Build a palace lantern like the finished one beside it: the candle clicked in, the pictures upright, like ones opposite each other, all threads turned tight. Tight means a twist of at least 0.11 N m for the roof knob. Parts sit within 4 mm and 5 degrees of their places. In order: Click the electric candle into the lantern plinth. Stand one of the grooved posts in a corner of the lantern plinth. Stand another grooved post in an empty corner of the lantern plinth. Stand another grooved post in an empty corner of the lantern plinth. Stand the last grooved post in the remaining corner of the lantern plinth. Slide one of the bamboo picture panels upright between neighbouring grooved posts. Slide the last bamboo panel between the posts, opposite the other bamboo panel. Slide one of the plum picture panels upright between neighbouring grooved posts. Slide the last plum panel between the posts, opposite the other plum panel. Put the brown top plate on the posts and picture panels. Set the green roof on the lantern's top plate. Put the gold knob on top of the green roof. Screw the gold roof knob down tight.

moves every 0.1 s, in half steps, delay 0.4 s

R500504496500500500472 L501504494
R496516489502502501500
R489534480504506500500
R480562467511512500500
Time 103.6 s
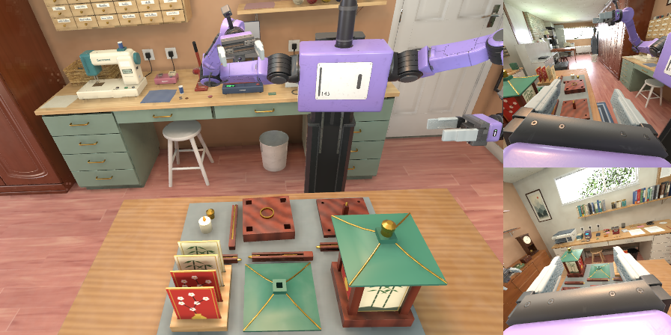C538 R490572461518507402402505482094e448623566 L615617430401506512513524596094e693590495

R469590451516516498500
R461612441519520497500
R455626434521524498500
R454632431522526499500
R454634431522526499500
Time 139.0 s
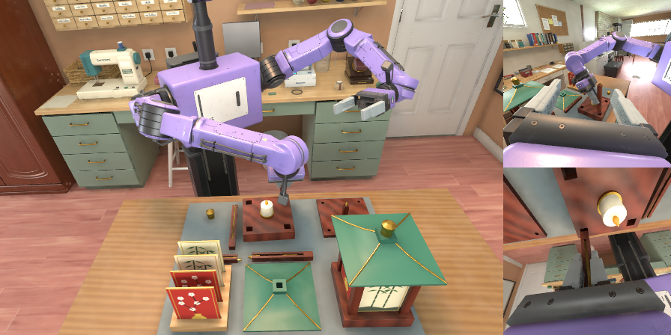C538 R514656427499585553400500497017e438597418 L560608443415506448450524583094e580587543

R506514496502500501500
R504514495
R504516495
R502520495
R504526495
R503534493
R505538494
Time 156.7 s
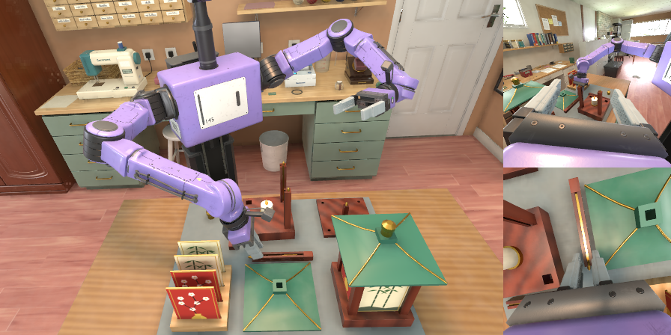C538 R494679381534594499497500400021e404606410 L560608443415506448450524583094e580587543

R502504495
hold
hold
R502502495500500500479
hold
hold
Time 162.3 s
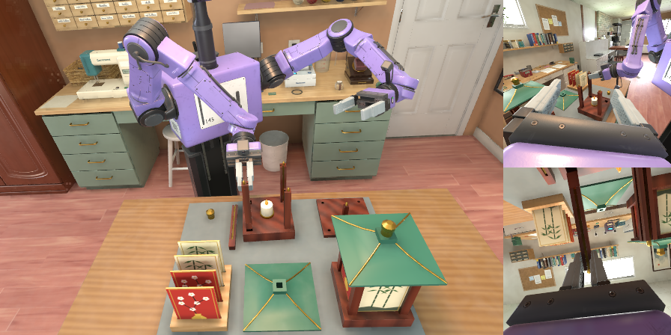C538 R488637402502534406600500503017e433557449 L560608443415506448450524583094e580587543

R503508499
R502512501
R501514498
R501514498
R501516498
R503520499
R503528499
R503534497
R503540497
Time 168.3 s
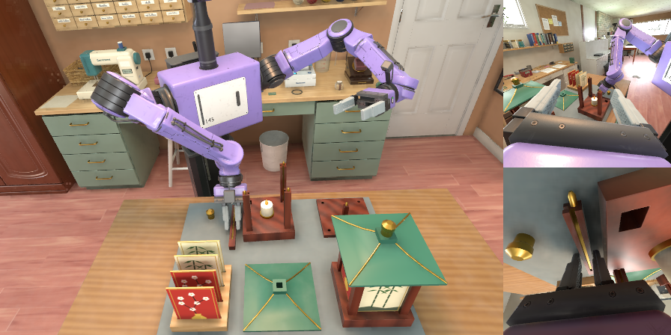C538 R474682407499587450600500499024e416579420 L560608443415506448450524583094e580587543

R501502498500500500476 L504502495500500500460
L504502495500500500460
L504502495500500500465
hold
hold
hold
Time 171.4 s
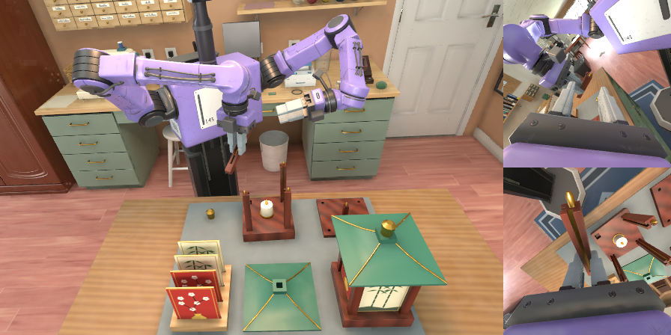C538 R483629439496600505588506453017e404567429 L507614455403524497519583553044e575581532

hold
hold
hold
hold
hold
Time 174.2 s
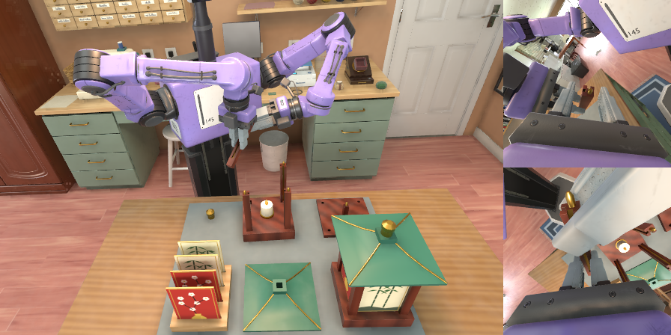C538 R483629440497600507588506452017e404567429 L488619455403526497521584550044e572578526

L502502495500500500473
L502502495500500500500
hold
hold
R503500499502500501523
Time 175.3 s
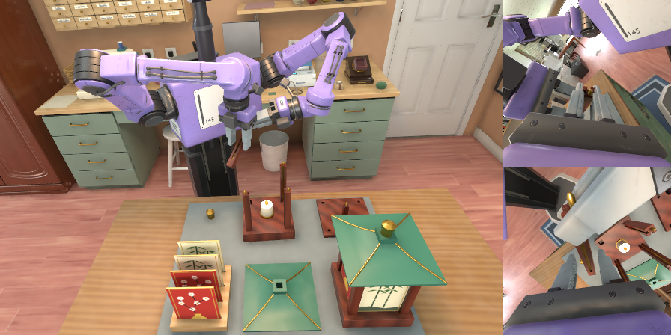C538 R483629441496600508587507452040e405567429 L489619455403526497521584550017e572578526

R502476495
R501454492501502498500
R499434488502504496500
R491432481504510491500 L501502494502496501500
R479442473508518486500 L499500488505490502500
R467464466511526481500 L497500481510480507500
R456482456515532476500 L494500473517472510500
R450496451517536472500 L493502466521464512500
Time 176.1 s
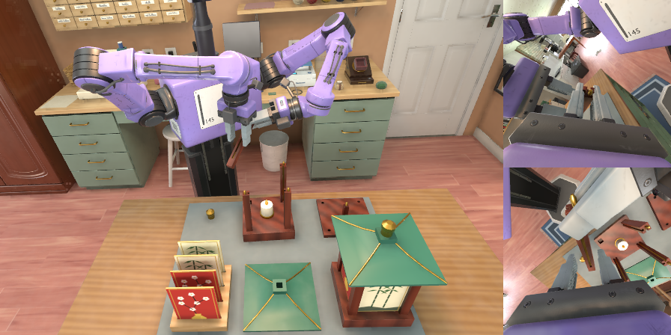C538 R483622440497600508587506451040e403566430 L489619455403526497521584550017e572578526

R446504450518538471500 L493502462525458513500
R447506448518540471500 L496502461525454513500
R447506448518542471500 L495502463527454514500
R447504448518542471500 L497504463527454514500
R447504448518542471500 L497504463527454514500
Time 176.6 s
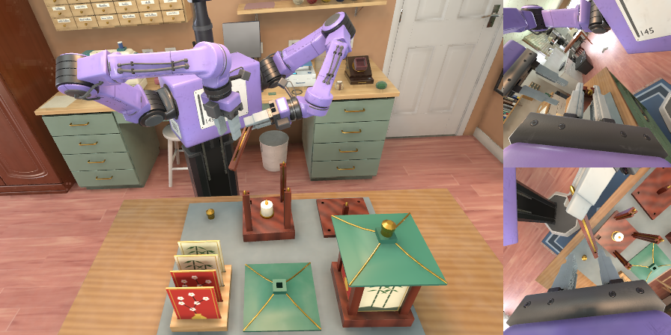C538 R476616433513598515577499436040e386573429 L487619451404522485509580559017e573578528

R447504448518540471500 L497506462525452513500
R445504447519540471500 L497506462525452513500
R446504445518540471500 L497506462527452514500
R444504444518540471500 L499506462527454514500
R449504447517538472500 L503506464524456515500
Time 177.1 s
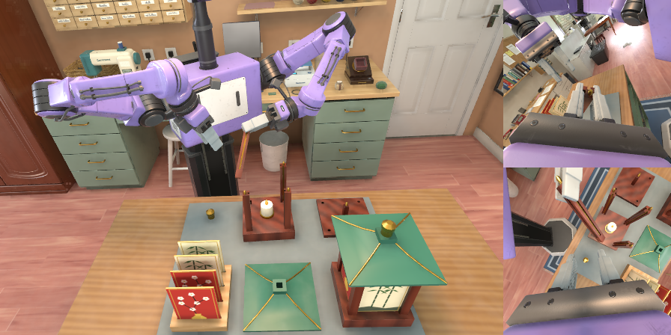C538 R465616423537591518556494418040e366588430 L486619445410518460483568571017e574579532

R454502451515534476500 L504508471523460512500
R461502456513530480500 L507510475522464510500
R467504461513526482500 L508512477522464510500
R471502467512524483500 L513510471523460512500
R478502475508518488500 L510510467524456515500
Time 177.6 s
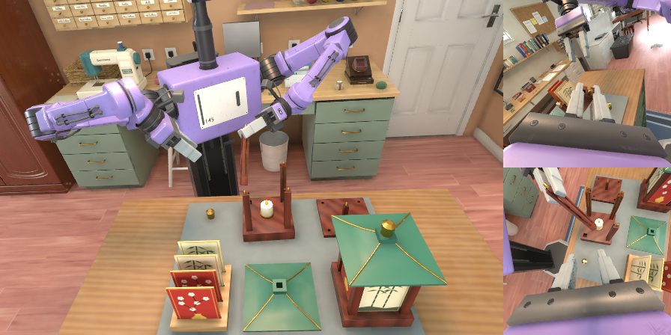C538 R453617413560578515530496405040e353606435 L484620438425519436453553571017e579589531

R486502483 L509508465524452515500
L504510467524452515500
L505512469524452515500
L503516473524454515500
L502520475526454516500
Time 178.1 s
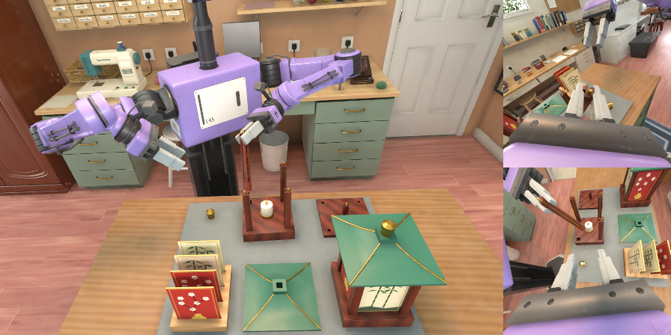C538 R448617408569571511516500401040e349616439 L485622434440525424435540565017e584612526

L502522475527454514500
L502524477527452514500
L503526479527452514500
L504528482527452514500
L505528485525454513500
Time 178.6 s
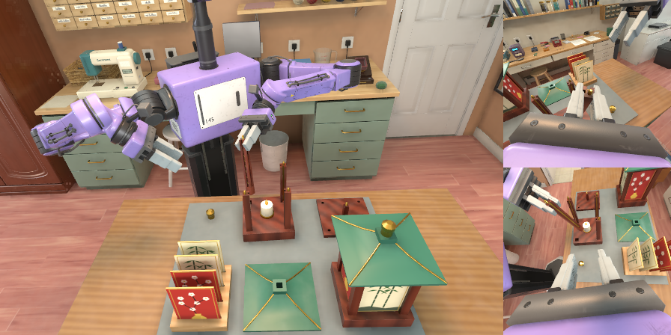C538 R447617407570571510514500401040e349617439 L485625429464535413413521545017e580613515

L505530489525454513500
L506534492525456513500
L507538494524460511500
L506540496520466509500
L503538497515476507500
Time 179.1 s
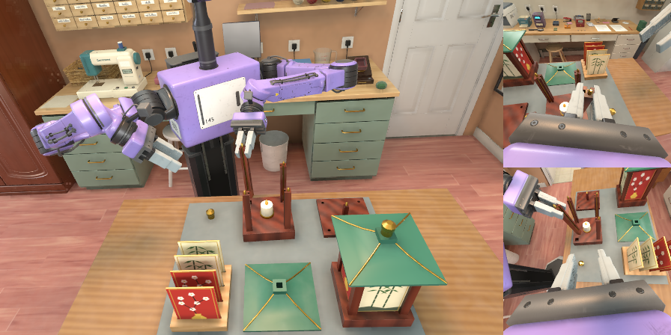C538 R447617407570571510514500401040e349616439 L486630426487547413402507519017e572608503

L503532497
hold
hold
hold
hold
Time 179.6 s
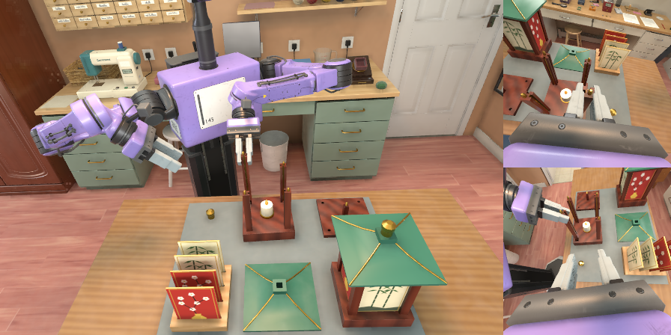C538 R447617407570571510514500401040e349616439 L487636425502557418400501498017e567605496

hold
hold
hold
L498502499
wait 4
L502506496
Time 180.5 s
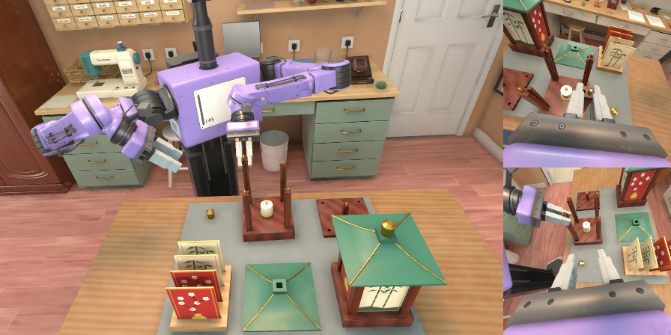C538 R447617407570571510514500401040e349616439 L487638425502558418400500497017e566606496

L502508496502498501500
L502512496
L502512496
L502516496
L502518496
L501526498
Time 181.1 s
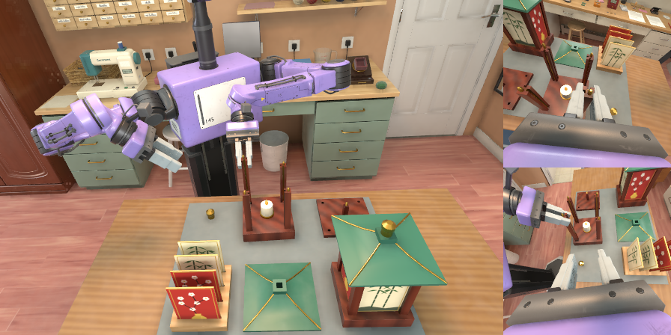C538 R447617407570571510514500401040e349616439 L487638425503558419400500497017e566606496

L501532498
L501538498
L501536498
L501528498
hold
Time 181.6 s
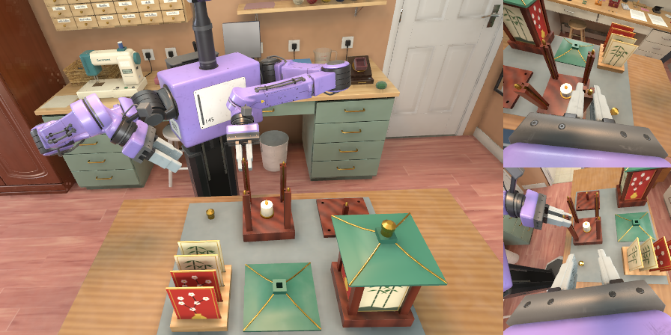C538 R447617407570571510514500401040e349616439 L487641425503558419400500496017e566607495

hold
hold
R507508479501502498482 L500504496500500500527
R513516460502504496500
R520528430500508496500
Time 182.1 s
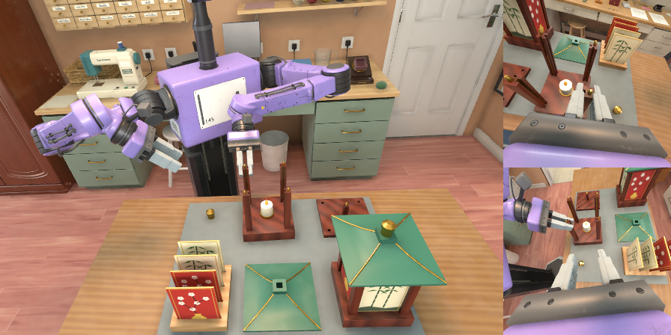C538 R447617407570571510514500401040e349616439 L487646425503558419400500496017e566609495

R526538408499510493500 L502500496
R529546390499512493500 L502492505
R531550382500514491500 L502480516
R531552376500514491500 L503464528502504501500
R531554376497516492500 L507448538502506501500
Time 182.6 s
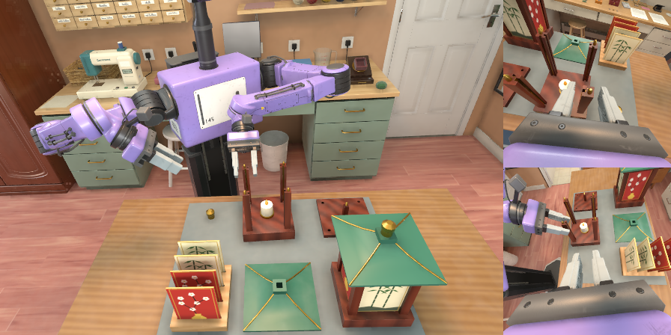C538 R448619402571570508512500401022e350614438 L487646425503558418400500496044e566609495

R531556387499514493500 L517430540499516502500
R529558401498512495500 L529418539499524502500
R526556426498510495500 L545408536497534501500
R522550451 L559402531497542501500
R515534472 L569398531497548501500
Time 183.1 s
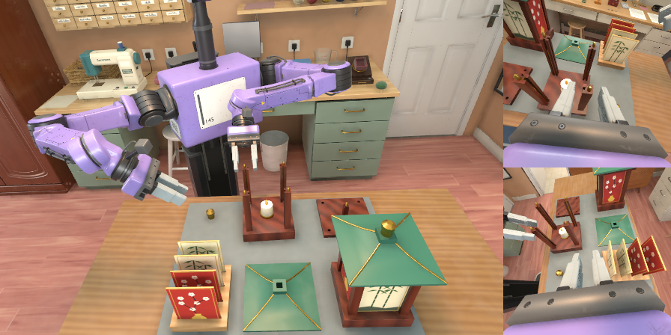C538 R454629378575566501503499400022e356606432 L487639431501558419400500499044e569606499

L576396532497550501500e556516635
R504510491 L581396534497550501500e544516631
L586396534497548501500
L591398536497546501500
L595400538497544503500
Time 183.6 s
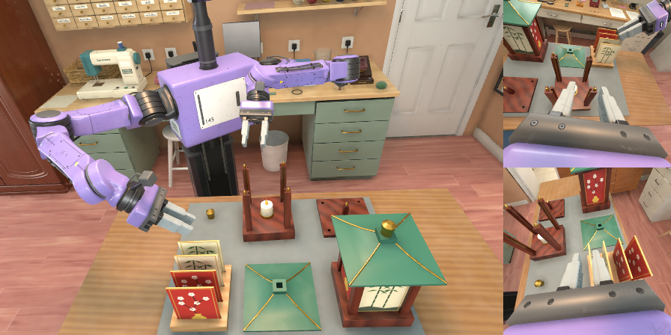C538 R457637369577564497498498400022e361604428 L496623437482557420402500522044e581608520

L598404540497542503500
L602408541499540502500
L608412542499538502500e500484568
L612418544499536502500
L617426546499532502500
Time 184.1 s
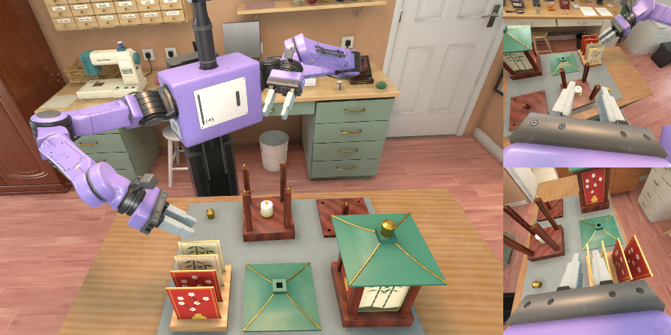C538 R458637369577564497498497400022e361604428 L512604444459556428413500549044e586611539

L619434547497528501500
L624444547499522502500
L621454543499518502500
L608468537499514502500
L588480528500510500500
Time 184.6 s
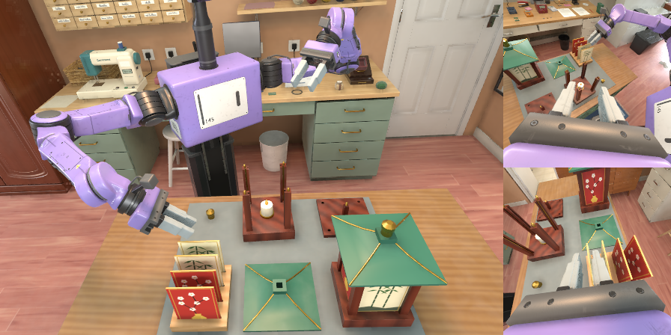C538 R458637369577564497498497400022e361604428 L533588453443555439427500568044e586609547

L558490517
L533498508
hold
hold
hold
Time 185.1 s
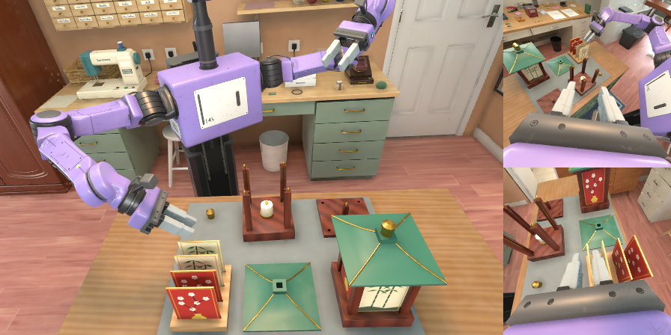C538 R458637369577564497498497400022e361604428 L553580461437554445434500575044e586608549

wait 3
R501504494 L504500495
hold
hold
L504500495
hold
hold
R501504483501500498500
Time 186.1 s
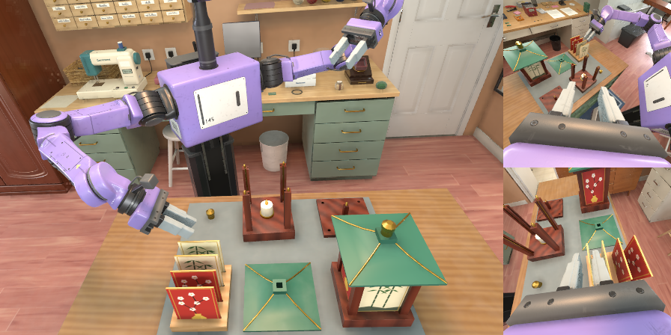C538 R458637369577564497498497400022e361604428 L556580462437555445435500576044e586608550

R501502472501500494500
R501502454501500492500
R501502444501498487500
R501502444500498489500
R501502450500500489500
R500500465
hold
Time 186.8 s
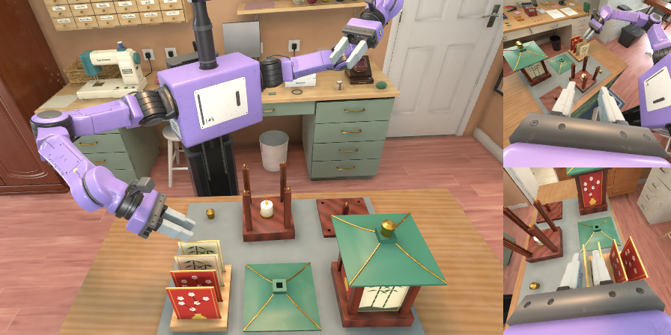C538 R458637365579561497498498400022e363603426 L556580462437555445435500576044e586608549

hold
hold
hold
R504514491500498500500
R509526491502498501500
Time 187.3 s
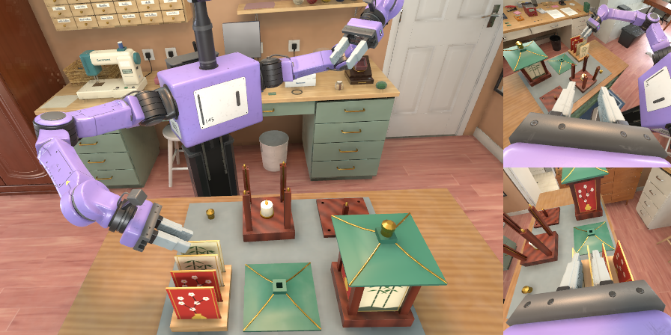C538 R457637359582557497498498400022e366603424 L556580462437555445435500576044e586608549

R515540491
R517550492
R519552491
R518552493
R517542492
R512536492
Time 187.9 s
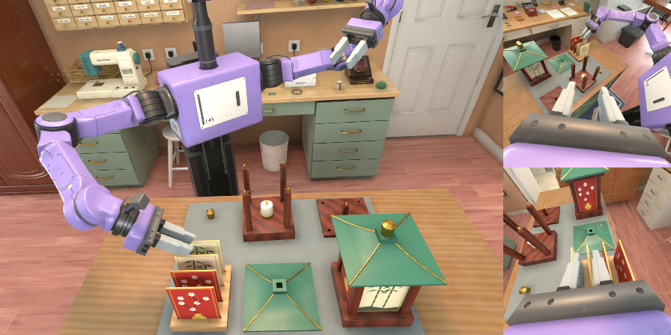C538 R459642359582557498499498400022e367604423 L556580462437555445435500576044e586608549

hold
hold
hold
hold
hold
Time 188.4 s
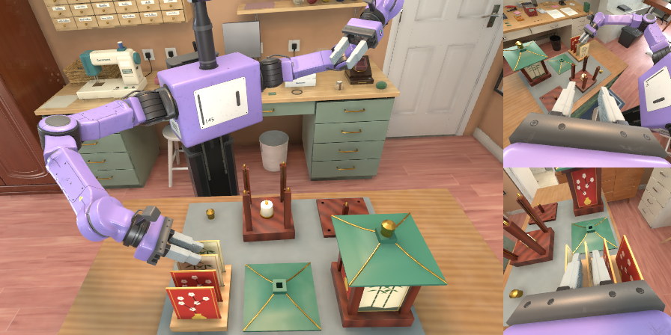C538 R462648359582557498499498400022e369605421 L556580462437555445435500576044e586608549

hold
R501504494502498501478
hold
hold
R501504494500500500500
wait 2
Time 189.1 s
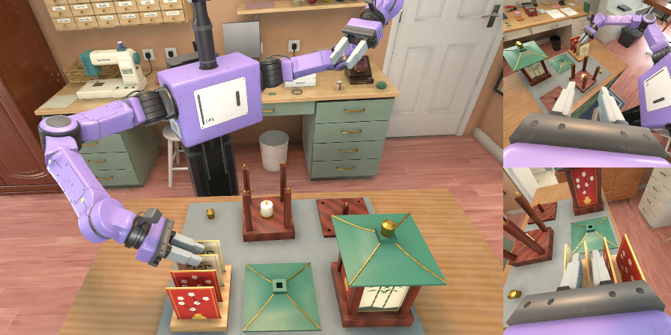C538 R462648359582558499500499400002e370605421 L556580462437555445435500576044e586608549

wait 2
R501498494
R502486495
R506464501
R514442508
R527420523
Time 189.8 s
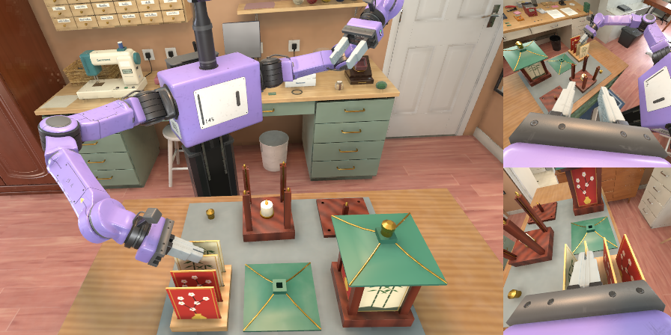C538 R462648359582557499499498400002e369605421 L556580462437555445435500576044e586608549

R546406540503498499500
R561398556
R573396568
R578398575502498501500
R583400579
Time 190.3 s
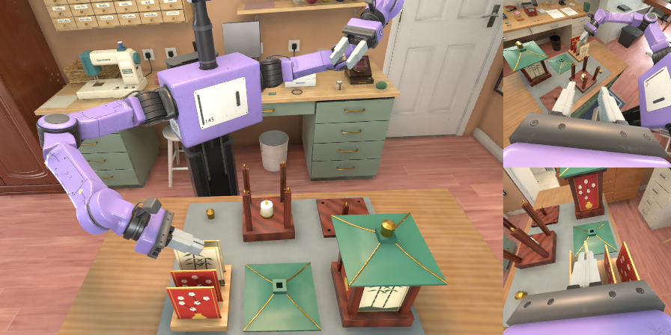C538 R465637362582557499500499400002e369602422 L556580462437555445435500576044e586608549

R587404585503496499500
R592408589
R594414593
R596422593503498499500
R593434590
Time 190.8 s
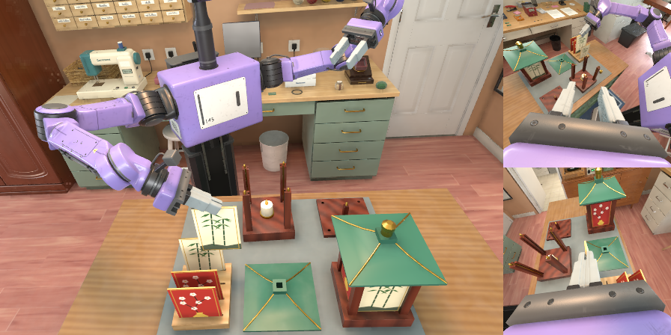C538 R479618376582558500501499400002e371594423 L556580462437555445435500576044e586608549

R590452584
R574472570500498500500
R556492551
R534504531
hold
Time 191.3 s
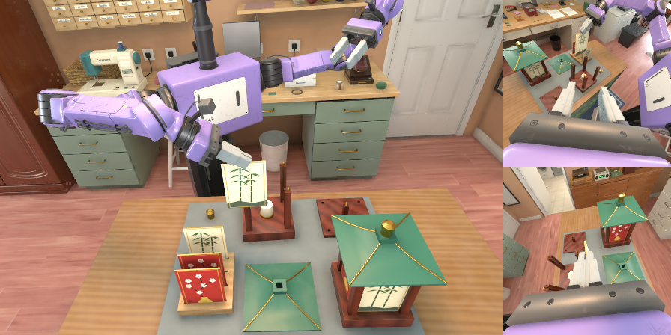C538 R497603394582557502502500400002e379584424 L556580462437555445435500576044e586608549

hold
hold
hold
hold
hold
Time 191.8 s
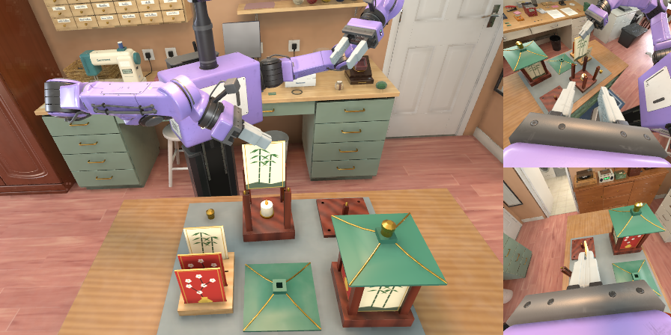C538 R504602401582557502503500400002e383581424 L556580462437555445435500576044e586608549

hold
R503500493
hold
hold
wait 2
R502508496
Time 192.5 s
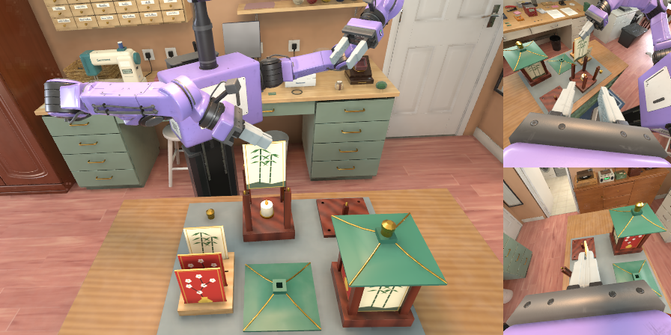C538 R504602401582557502503500400002e383581424 L556580462437555445435500576044e586608549

R500514496
R500520496502500501500
R500522496
R502526496
R502528496
R502524496
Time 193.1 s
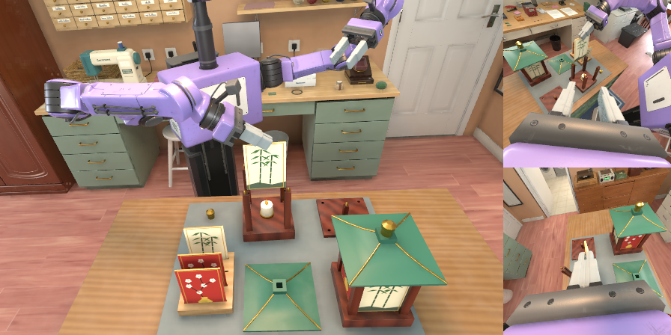C538 R504604401582557502503500400002e383581423 L556580462437555445435500576044e586608549

hold
hold
R502502495
hold
hold
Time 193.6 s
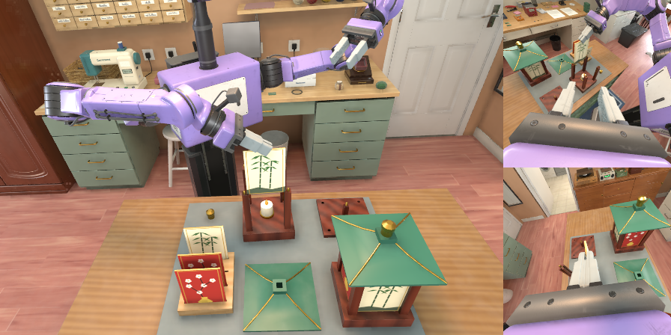C538 R504608401582557503503500400002e382583423 L556580462437555445435500576044e586608549

R502522495
R502548495
R502586495
R502614495e471524500
R502632495e475528498
R502638496e477528496
R502620496e479524497
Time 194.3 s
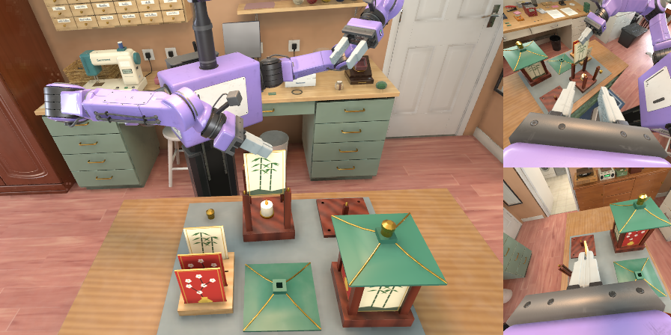C538 R504613401582557503503500400002e382584422 L556580462437555445435500576044e586608549

R500600496e480518500
R500568496
R501548494
hold
hold
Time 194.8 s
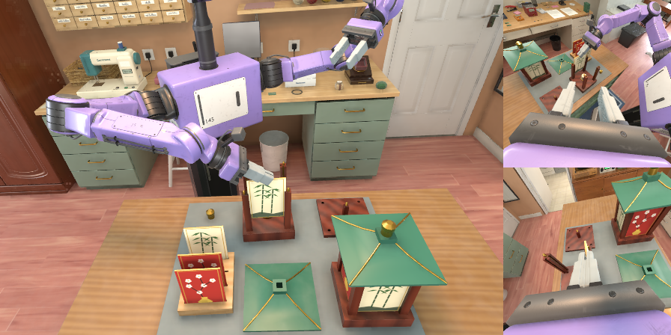C538 R504636401582557503503500400002e382591419 L556580462437555445435500576044e586608549

hold
hold
R502506495500500500520
hold
hold
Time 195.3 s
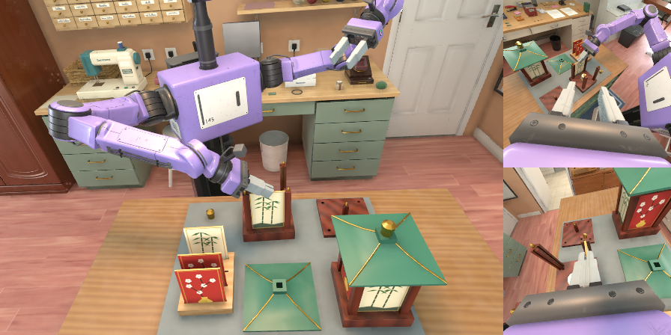C538 R504641401582557503503500400002e383593418 L556580462437555445435500576044e586608549

hold
hold
hold
R499494493
R494482493
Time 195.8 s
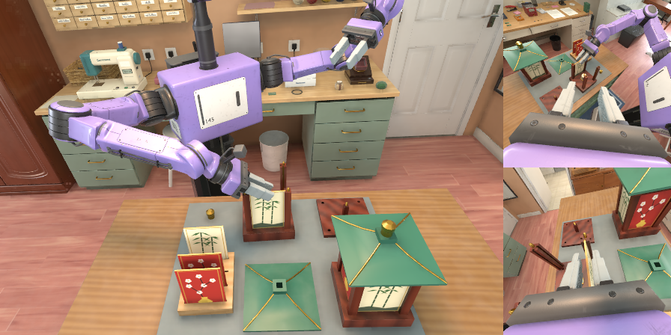C538 R504642401582557503503500400022e383593418 L556580462437555445435500576044e586608549

R484464491
R473448488
R454438475499500502500
R436436458498500504500
R417444436499500506500
